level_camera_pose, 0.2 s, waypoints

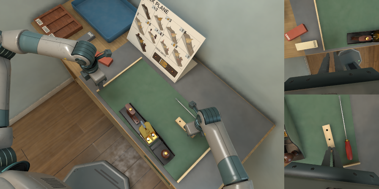R 245 972 215, 0 100 0, 94 0 33, 9. L -205 850 415, 0 100 0, 66 0 -75, 17. Base. Camera 1012, 0 92 40, 100 0 0
R561743304500600500594500533009 L449712354500600500566500425017 B500500500

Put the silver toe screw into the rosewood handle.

R560736304500600500594500533000
